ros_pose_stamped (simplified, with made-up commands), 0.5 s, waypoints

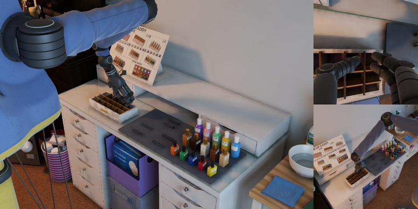R 769 14 79, 19 -30 -93, -22 -94 26, 24, tips 0 -24 177, 15 24 178, -15 22 178. Base. Camera -639 -1132 1136, 71 48 -51, 55 -83 -1
pose: {position: {x: 0.7692, y: 0.0145, z: 0.0785}, orientation: {x: 0.979, y: -0.093, z: 0.111, w: 0.145}}
gripper: {position: 0.0243}
thumb: {thumb_x: 0.0000, thumb_y: -0.0240, thumb_z: 0.1765}
index: {index_x: 0.0152, index_y: 0.0236, index_z: 0.1779}
middle: {middle_x: -0.0152, middle_y: 0.0221, middle_z: 0.1780}
base: {forward: 0.0000, left: 0.0000, turn_left: 0.000}

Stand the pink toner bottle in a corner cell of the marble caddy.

pose: {position: {x: 0.7691, y: -0.0035, z: 0.1135}, orientation: {x: 0.969, y: -0.188, z: 0.084, w: 0.140}}
gripper: {position: 0.0250}
thumb: {thumb_x: 0.0000, thumb_y: -0.0249, thumb_z: 0.1764}
index: {index_x: 0.0152, index_y: 0.0234, index_z: 0.1778}
middle: {middle_x: -0.0152, middle_y: 0.0226, middle_z: 0.1778}
base: {forward: 0.0000, left: -0.0001, turn_left: -0.001}
